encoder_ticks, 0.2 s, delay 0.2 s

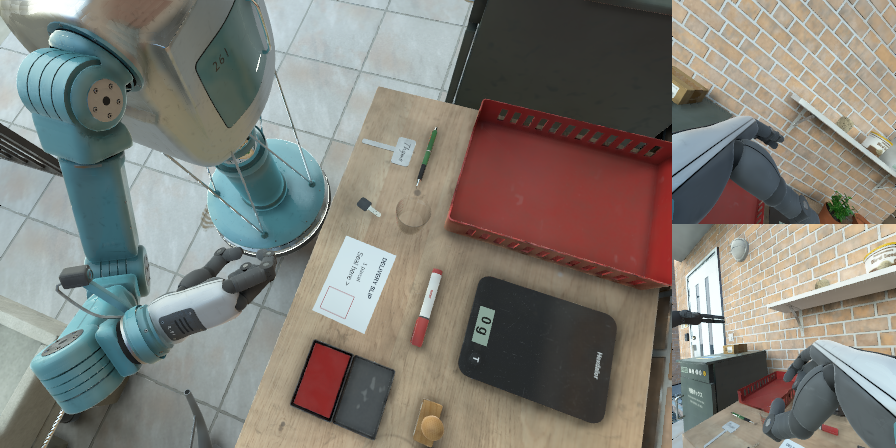R joints 12 37 50 117 111 -87 13, 384 -349 232, 13 86 -50, 89 12 44, 17, tips 17 23 106, 17 66 108, 6 43 75. L joints 79 21 -33 136 32 -89 125, 474 14 412, 35 -93 -15, -94 -35 -5, 96, tips 15 12 123, 21 -106 124, 4 -106 125. Torso joints 245. Camera 557 -419 679, -19 28 -94, 93 35 -9
2180,2474,2613,3384,3312,1062,2192,17,17,23,106,17,66,108,6,43,75,2945,2292,1668,3600,2417,1039,3471,96,15,12,123,21,-106,124,4,-106,125,245

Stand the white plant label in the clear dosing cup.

2255,2480,2392,3363,3288,1056,2071,12,17,27,106,17,63,107,6,43,74,2945,2292,1669,3600,2418,1039,3471,96,15,12,123,21,-106,124,4,-106,125,245
